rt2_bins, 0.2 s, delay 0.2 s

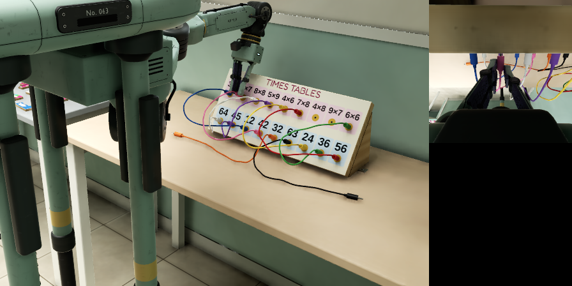R 794 162 167, -34 -1 -94, 0 -100 1, 13. Base. Camera -420 -721 636, 71 57 -40, 64 -77 3

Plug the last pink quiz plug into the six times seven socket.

0 128 128 128 128 128 129 254 128 128 128
